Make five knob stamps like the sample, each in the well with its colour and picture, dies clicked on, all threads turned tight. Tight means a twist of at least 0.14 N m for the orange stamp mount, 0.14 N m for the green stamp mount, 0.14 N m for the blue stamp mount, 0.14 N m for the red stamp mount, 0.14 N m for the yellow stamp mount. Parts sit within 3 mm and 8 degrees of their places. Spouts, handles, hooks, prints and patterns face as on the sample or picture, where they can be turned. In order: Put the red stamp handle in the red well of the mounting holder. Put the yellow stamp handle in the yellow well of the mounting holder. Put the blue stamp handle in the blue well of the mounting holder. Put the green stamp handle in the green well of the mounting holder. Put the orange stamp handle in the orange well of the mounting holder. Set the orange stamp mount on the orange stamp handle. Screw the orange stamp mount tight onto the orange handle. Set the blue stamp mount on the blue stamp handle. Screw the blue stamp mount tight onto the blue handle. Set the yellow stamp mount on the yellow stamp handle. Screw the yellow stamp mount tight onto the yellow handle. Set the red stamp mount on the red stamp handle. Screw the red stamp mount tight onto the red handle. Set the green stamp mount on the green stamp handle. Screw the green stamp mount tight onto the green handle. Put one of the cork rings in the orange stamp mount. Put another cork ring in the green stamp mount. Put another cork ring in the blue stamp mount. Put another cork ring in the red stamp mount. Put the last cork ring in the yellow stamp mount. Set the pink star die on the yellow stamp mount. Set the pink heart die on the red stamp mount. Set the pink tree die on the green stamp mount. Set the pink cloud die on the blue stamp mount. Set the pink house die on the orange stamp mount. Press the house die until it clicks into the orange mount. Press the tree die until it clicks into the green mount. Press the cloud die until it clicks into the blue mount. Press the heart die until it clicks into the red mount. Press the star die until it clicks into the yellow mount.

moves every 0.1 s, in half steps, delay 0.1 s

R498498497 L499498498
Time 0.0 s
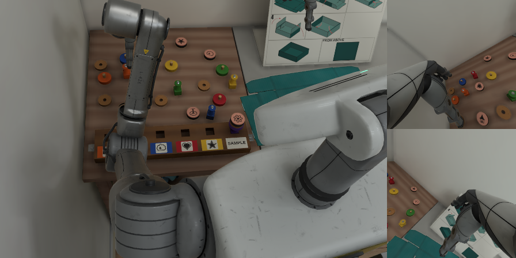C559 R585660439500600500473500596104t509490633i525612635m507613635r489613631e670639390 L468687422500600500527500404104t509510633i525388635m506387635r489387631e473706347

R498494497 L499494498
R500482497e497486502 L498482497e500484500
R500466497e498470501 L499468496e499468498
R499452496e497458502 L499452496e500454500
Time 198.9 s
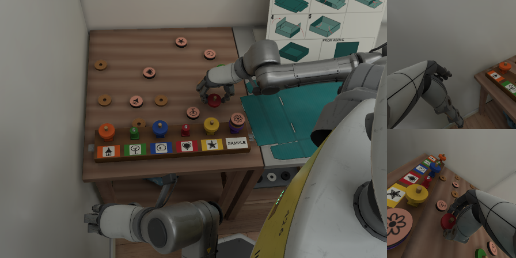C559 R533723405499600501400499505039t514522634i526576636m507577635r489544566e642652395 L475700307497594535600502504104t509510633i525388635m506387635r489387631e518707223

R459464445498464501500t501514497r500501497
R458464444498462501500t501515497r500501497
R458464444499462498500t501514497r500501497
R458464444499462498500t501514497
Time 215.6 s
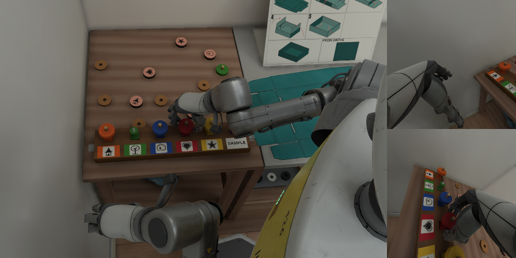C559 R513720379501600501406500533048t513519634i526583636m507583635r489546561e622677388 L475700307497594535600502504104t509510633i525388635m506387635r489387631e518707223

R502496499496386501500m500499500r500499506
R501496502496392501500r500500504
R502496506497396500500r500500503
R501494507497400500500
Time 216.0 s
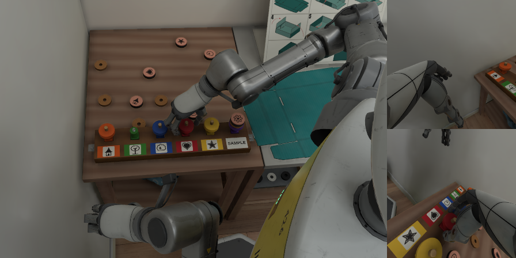C559 R513720378501600501411501454049t513518634i526583636m507584635r489543569e614644414 L475700307497594535600502504104t509510633i525388635m506387635r489387631e518707223

R500492503497402500500r500500501e406448536
R500492497497398500500
R501494494499390498500
R498494497499386498500
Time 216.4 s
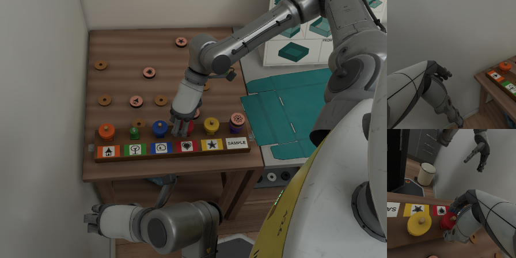C559 R513720380500600501462501407049t513518634i526584636m507583635r489543571e595631423 L475700307497594535600502504104t509510633i525388635m506387635r489387631e518707223

R498496497498384497500
R498496497500384497500
R498498497502386496500
R498496497503386498500e398512484
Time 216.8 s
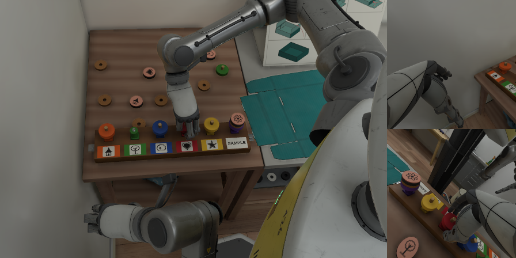C559 R513719380499600500550500413049t513518634i526584636m507583635r489543571e571638422 L475700307497594535600502504104t509510633i525388635m506387635r489387631e518707223

R498496497502386499500
R498496497502416499500
R500498497503460498500
R502498499
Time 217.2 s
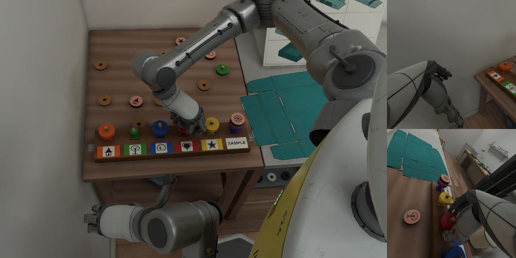C559 R512719379500600500593500462049t513518634i526584636m507583635r489543571e559639420 L475700307497594535600502504104t509510633i525388635m506387635r489387631e518707223

hold
Rt500501500i500498500m500499500
R500498497500502500500t501504500i500495500m500495500
R500498497500506500500t501505500i500494500m500495500
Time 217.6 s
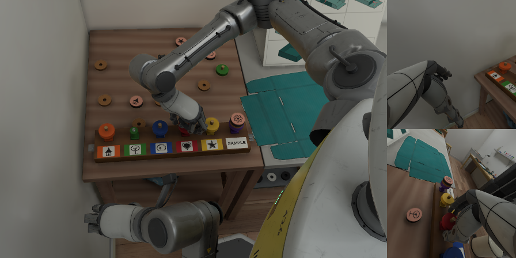C559 R512719380500600501593500464049t513518634i526583636m507583635r489543571e559639420 L475700307497594535600502504104t509510633i525388635m506387635r489387631e518707223

R500498497500508500500t501505500i500494500m500495500
R500498497500508500500t501504500m500499500
R500498497500536500500t500506499i499496499m500497499
R502498499500576500500t501514497i499493498m500493498r500500497
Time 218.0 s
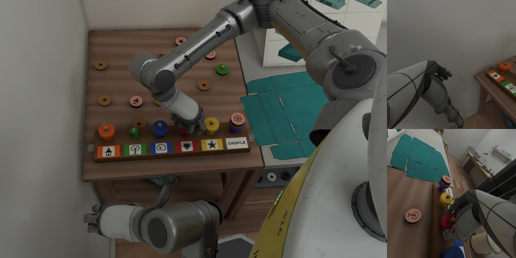C559 R512719380501600501592500460040t514522634i526577636m507579636r489543571e559639420 L475700307497594535600502504104t509510633i525388635m506387635r489387631e518707223

R504498499500602500500t502521494i498489497m500489496
R504498499498610501500t501521495r500500497
R503498498500610503500t501521495i499488498m499488497r500500497e591480512
R502498499501612502500t501521495r500500497
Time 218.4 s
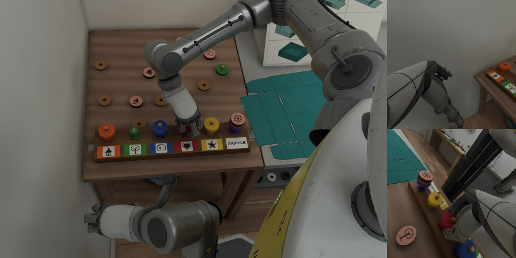C559 R512719380501600500550500413038t514524634i526577635m507578635r489543568e573637422 L475700307497594535600502504104t509510633i525388635m506387635r489387631e518707223

R502498499498612501500t501521495r500500497
R502498499500610503500t501521495r500501497
R503498500500606503500t501521495i498489497r500501497
R503498500500602503500t501521495r500501497
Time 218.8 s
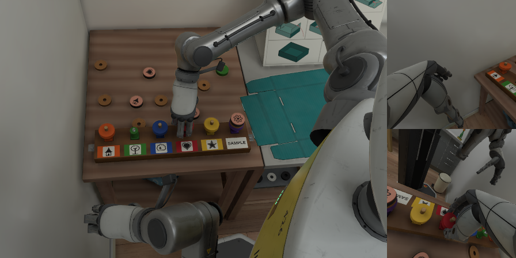C559 R512720379501600500474501403037t514524634i526576636m506578635r489544564e592632423 L475700307497594535600502504104t509510633i525388635m506387635r489387631e519707223

R503498498500598503500t501521495
R502498493501596502500t501521495r500501498
R502498493501596502500t501521495
R501498494502602503500t501521495r500502499e590640411
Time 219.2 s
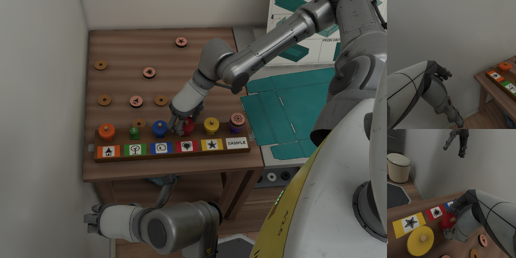C559 R512719379502600499413501450037t514524634i526576635m506578635r489545561e613641416 L475700307497594535600502504104t509510633i525388635m506387635r489387631e518707223

R502498496502608503500t501521495
R503498498502612503500t501521495
R502498499504614502500t501521495
R500500497503614500500t501521495
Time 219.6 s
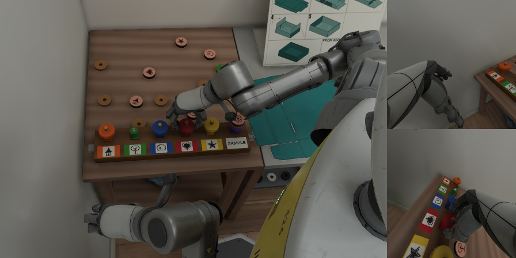C559 R512719379499600498403500523037t514524634i526576635m506578635r489547560e623673392 L475700307497594535600502504104t509510633i525388635m506387635r489387631e518707223

R500500497502612499500t501521495e436634367
R500500497503612498500t501521495
R499498496503604498500t500521495
R501498494503576498500t500521495e418558422
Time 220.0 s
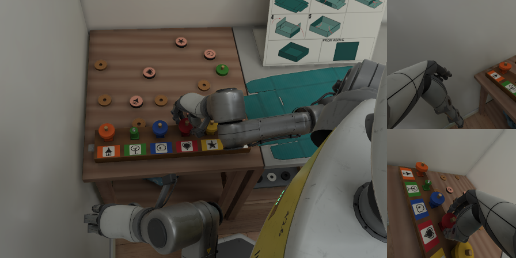C559 R512720379499600499440500580037t514524634i526576635m506578636r489547560e613693371 L475700307497594535600502504104t509510633i525388635m506387635r489387631e518707223

R501498494502546499500t500521495
R502498496502520499500t500521495
Rt500521495m500488496
Rt500521495
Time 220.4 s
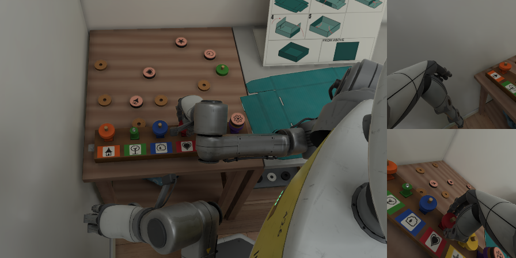C559 R512719379499600500474500597037t514524634i526576635m506578636r489547560e601701360 L475700307497594535600502504104t509510633i525388635m506387635r489387631e518707223

Rt500521495
Rt500515497i499492499m500492498
R502498499500498500500t500504500i500498500m500498500
R502498499500486500500t500499500i500501500m500501500
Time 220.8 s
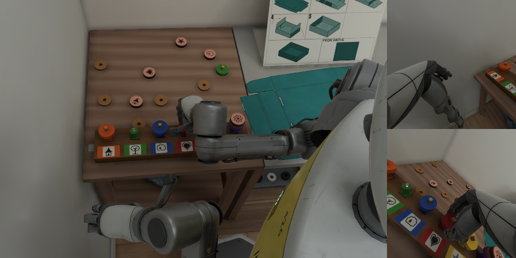C559 R512719379499600501474499597038t514523634i526576636m506578636r489547560e601701360 L475700307497594535600502504104t509510633i525388635m506387635r489387631e518707223

R502498499500446500500
R502498499500408500500i500501500m500501500e588428601
R504498499500388500500t500500499i500501500m500501500
R504498499497384500500t500497500i500503500m500503500
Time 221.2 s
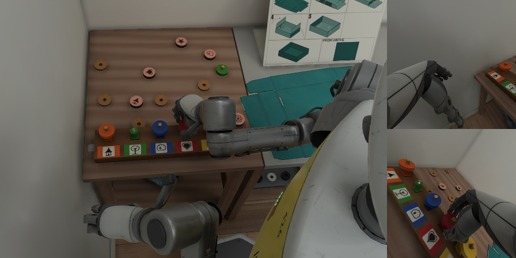C559 R512719379500600501435499576042t514521634i526579636m506580636r489547560e615688377 L475700306497594535600502504104t509510633i525388635m506387635r489387631e518707223

R503498498497382500500t499496500i500505500m500504500r500498503e559354639
R502498496498382501500r500497507
R502498496497382502500t500499500i499502500m500501500r500497507
R502496499496386501500r500499506
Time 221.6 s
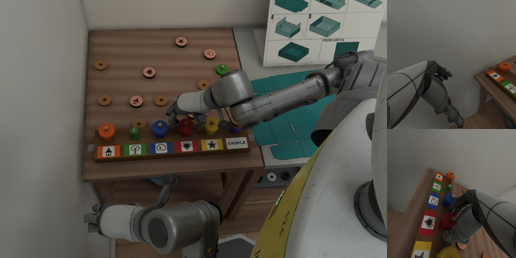C559 R512720379501600501400501502049t513518634i526583636m506584636r489544565e621658405 L475700307497594535600502504104t509510633i525388635m506387635r489387631e518707223

R502494503496394501500r500500504
R502494506497402500500r500500503
R501494507497406500500e398398555
R501494504499404498500r500500501
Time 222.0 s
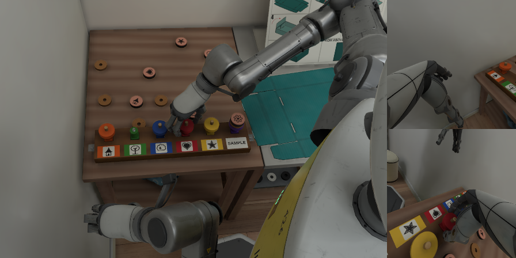C559 R513720379500600501425501434049t513518634i525583636m506583636r489543570e603630422 L475700307497594535600502504104t509510633i525388635m506387635r489387631e518707223

R500494497499400498500
R499494496497392500500
R498494494498386497500
R496496495499382496500
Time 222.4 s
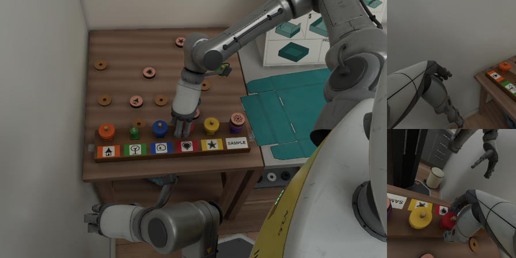C559 R513720380499600501478501402049t513518634i525583636m506583636r489543571e590629424 L475700307497594535600502504104t509510633i525388635m506387635r489387631e518707223

R498496497500382497500
R498496497500382497500
R500496497500400497500e412514485
R499498498503442498500
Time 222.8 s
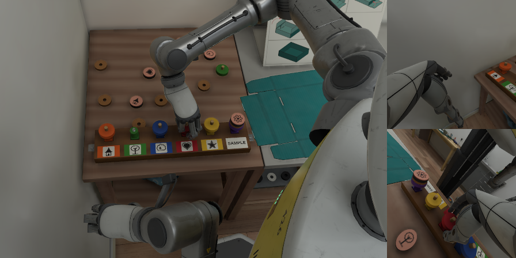C559 R512719380499600499565500424049t513518634i525583636m506583636r489543571e566635422 L475700307497594535600502504104t509510633i525388635m506387635r489387631e518707223

hold
R502498499502498499500
hold
hold
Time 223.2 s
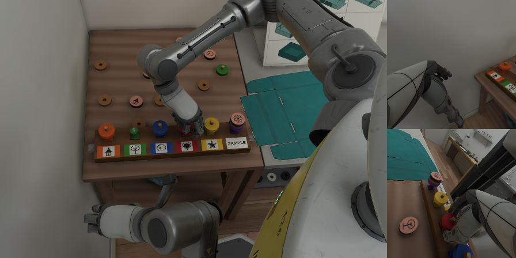C559 R512719380500600500576500435049t513518634i525583636m506583636r489543571e564635422 L475700307497594535600502504104t509510633i525388635m506387635r489387631e519707223

R499498496500502500500t500503501i500496500m500496500
R500498497500506500500t501505501i500494500m500494500
R500498497500508500500t501505500i500494500m500494500
R502498499500514500500t501505500i500496500m500496500
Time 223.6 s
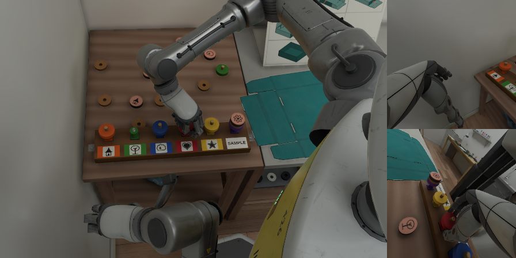C559 R512719380500600500574500433042t514521635i525579636m506579636r489543571e564635422 L475700307497594535600502504104t509510633i525388635m506387635r489387631e518707223

R503498498500548500500t501509498i500496499m500496498r500500499
R503500498500586500500t501517496i499493498m500493497r500500497
R503498498500608500500t502523494i499490497m500490496
R504498499501612502500t501521495r500500497e594474510
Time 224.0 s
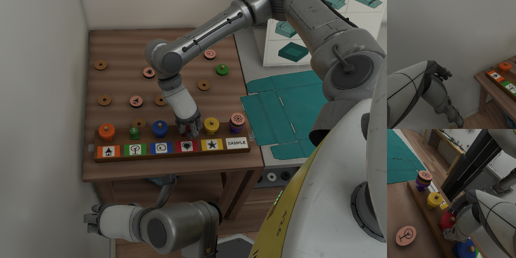C559 R512720379501600500549500413039t514523634i526578635m506578635r489544570e571634423 L475700307497594535600502504104t509510633i525388635m506387635r489387631e518707223

R503498498500612503500t501521495i499488498m500489497r500500497
R503498498500612503500t501521495r500500497
R502498499500608503500t501521495r500500497
R503498498500602503500t501521495r500501497e588500486
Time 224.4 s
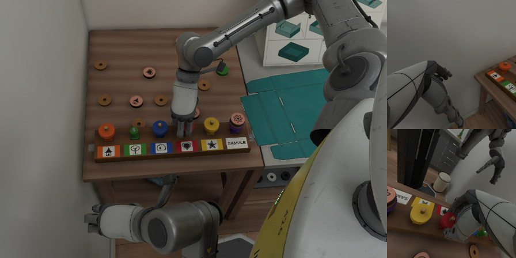C559 R513720380501600500473501404037t514524634i526577635m507578635r489544566e590629424 L475700307497594535600502504104t509510633i525388635m506387635r489387631e519707223

R502498496500598503500t501521495r500501497e595542471
R502498493500596503500t501521495r500501497
R502498493500600503500t501521495r500501498
R502498493502606503500t501521495e592648404
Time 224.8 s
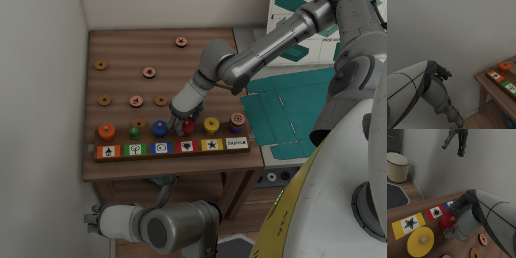C559 R512720379501600499417501444037t514524634i527577636m507578635r489545562e609635419 L475700307497594535600502504104t509510633i525388635m506387635r489387631e518707223

R500498497502612503500t501521495r500502499
R500498497502616503500t501521495
R500498497503616500500t501521495
R500498497503614500500t502521495
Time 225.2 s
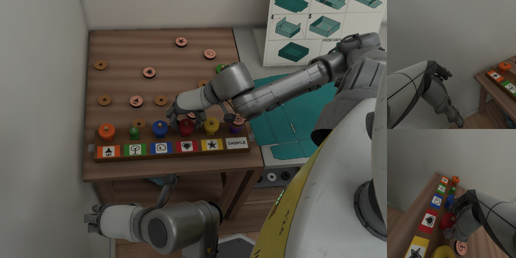C559 R512720379500600498402500518037t514524634i527577636m507578635r489547560e623666398 L475700307497594535600502504104t509510633i525388635m506387635r489387631e518707223

R500500497503614500500t502521495e429632368
R500500497503614498500t502521495
R499498496503598498500t502521495
R498498494503568498500t502521495i497489497
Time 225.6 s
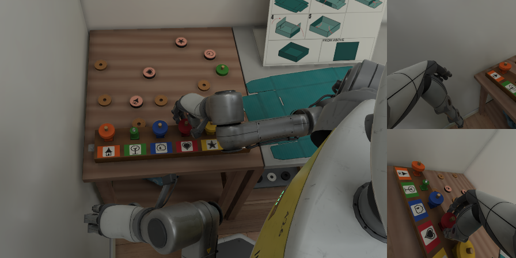C559 R512720379499600499445500583037t514524634i527577636m507577635r489547560e611694371 L475700307497594535600502504104t509510633i525388635m506387635r489387631e518707223

R499498496502538499500t502520495
Rt502520495
Rt502521495
R500496497502500499500t502521495
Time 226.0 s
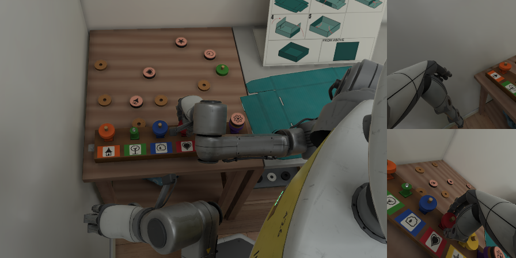C559 R512720379499600500475500597037t514524634i526577635m506577635r489547560e601701360 L475700307497594535600502504104t509510633i525388635m506387635r489387631e518707223

Rt502521495
R500498497t501521495
Rt501518496i499490498m500491498
R503498498500498500500t500508499i499496499m500496499
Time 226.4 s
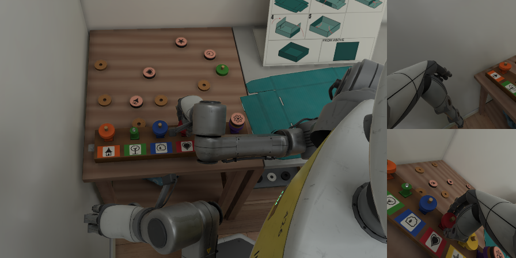C559 R512720379499600500474499597037t514524634i526577635m506578635r489547560e601701360 L475700307497594535600502504104t509510633i525388635m506387635r489387631e518707223

R502498499500492500500t500499500i500501500m500501500
R502498499500458500500e544470549
R502498499500418500500i500501500m500501500
R504498499500392500500t500500499i500501500e600404623
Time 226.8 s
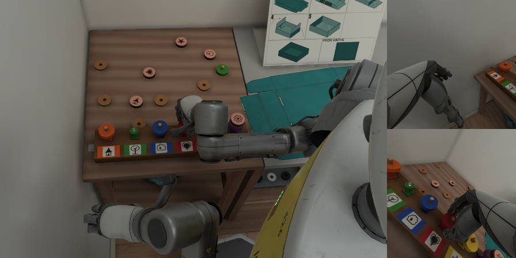C559 R512720379500600501463499593041t514522634i526579635m506579635r489547560e604699364 L475700306497594535600502504104t509510633i525388635m506387635r489387631e518707223

R504498499498384501500t500498500i500502500m500502500
R503498498498382501500t499496500i500504500m500504500
R503498498498382501500t499496500
R502498496497382500500r500498503
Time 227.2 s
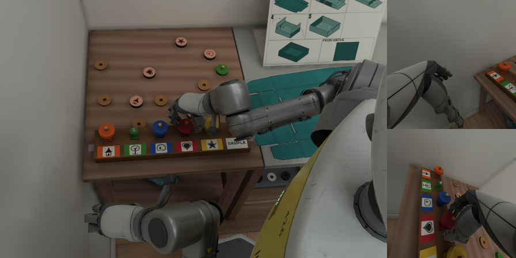C559 R512720379500600501404500529047t513519634i526582635m506582636r489547560e622669396 L475700307497594535600502504104t509510633i525388635m506387635r489387631e518707223

R502496499496384501500t500499500r500497507
R501494502496390501500t500501500r500497507
R501494504496400501500r500499506
R502494506497404500500r500500504
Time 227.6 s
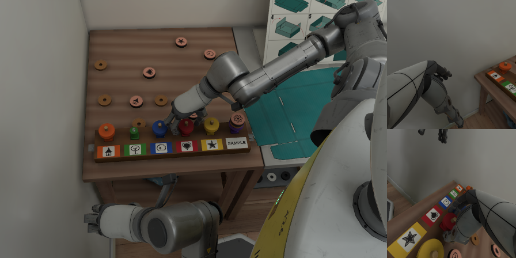C559 R513720379500600501409501459050t513518634i526583635m506583636r489544566e614643415 L475700307497594535600502504104t509510633i525388635m506387635r489387631e518707223

R501494504499406498500r500500503
R500494500499402498500m501500500
R499494496496394498500
R499494496496386498500
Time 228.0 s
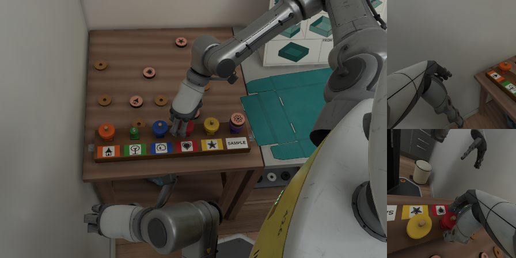C559 R513720380500600501455501411049t513518634i526583635m506583636r489544571e595627424 L475700307497594535600502504104t509510633i525388635m506387635r489387631e518707223

R499494496499384498500
R498496497500382497500
R498498497502384496500
R498498497502390496500
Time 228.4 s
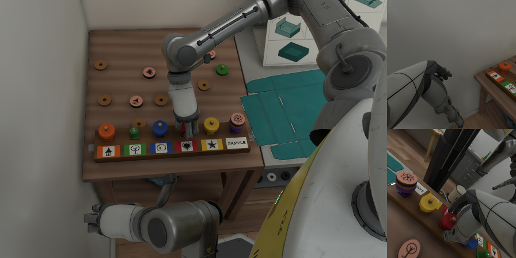C559 R513720380499600500533500406049t513518634i526583635m507583636r489543571e576632424 L475700307497594535600502504104t509510633i525388635m506387635r489387631e518707223

R499496496500430497500
R500496497502470499500
R502498499502494499500
hold
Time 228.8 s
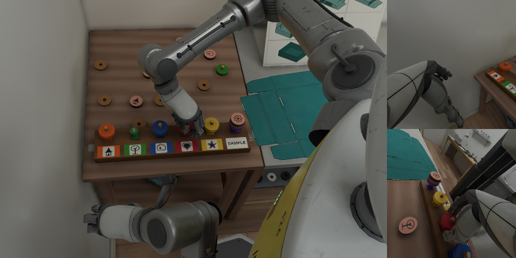C559 R512720380500600500576500435049t513518634i526583635m507583636r489543571e564635422 L475700307497594535600502504104t509510633i525388635m506387635r489387631e518707223

hold
R499498496500504500500t500501500i500498500m500498500
R500498497500506500500t501505500i500495500m500495500
R502498499500506500500i500495500m500494500
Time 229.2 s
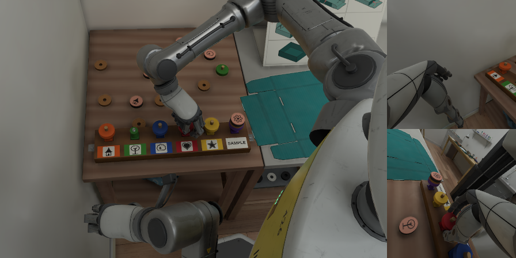C559 R512720380501600500576500434048t513518634i526583635m507583636r489543571e563635422 L475700307497594535600502504104t509510633i525388635m506387635r489387631e518707223

R502498499500514500500i500495500m500494500
R503498498501550502500t499500500i500499500m500499500e531492506
R503498498501586502500t500508498i499497499m499496498r500500499
R503498498500608500500t501517496i499493498m499493497r500500497
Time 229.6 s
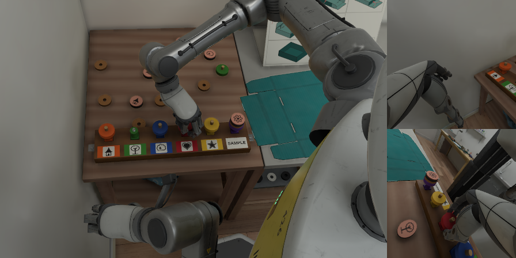C559 R512720380501600500564500423041t514521634i526578636m507578636r489543571e567634423 L475700307497594535600502504104t509510633i525388635m506387635r489387631e518707223

R503498498500612500500t502522495i499490498m499490497
R503498498498612501500t501520496r500500497e592468506
R503498498500612503500t501520496i499489498m500490497r500500497
R502498499500608503500t501519496r500500497
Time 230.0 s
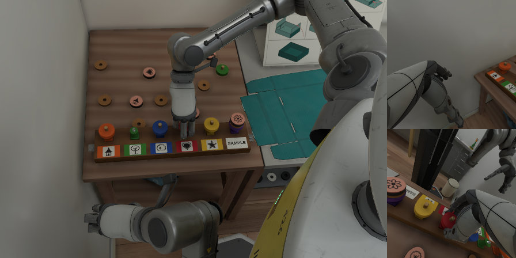C559 R512720380501600500492501400037t514524633i526578635m506578635r489544568e585630425 L475700307497594535600502504104t509510633i525388635m506387635r489387631e518707223

R503498498500602503500t501519496r500500497e592510484
R503498495500596503500t501519495r500501497e599546470
R502498493500594503500t501519495r500501497
R501498492500596503500t501519495
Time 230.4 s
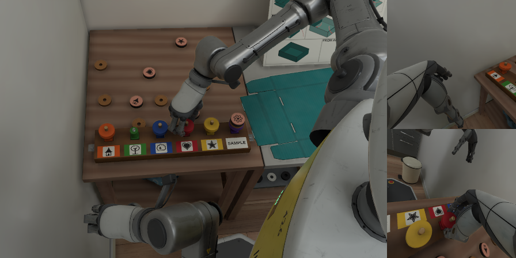C559 R512720380502600500428501431037t514524634i526578635m507578635r489544564e603631422 L475700307497594535600502504104t509510633i525388635m506387635r489387631e518707223

R501500494502604503500t501520495r500501498e595644410
R502498496502610503500t501520495
R500498497502614503500t500520495r500501499
R500498497504616502500t500520495r499501499
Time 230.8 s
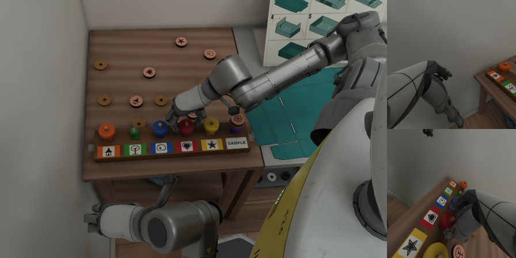C559 R513720379501600498400501495037t514524634i526578635m507578635r489545561e621656406 L475700307497594535600502504104t509510633i525388635m506387635r489387631e518707223

R499498498503616500500t500520495
R499498498503614500500t500520495e433636367
R499500496504614499500t500520495
R499498496503602498500t500520495e403588390
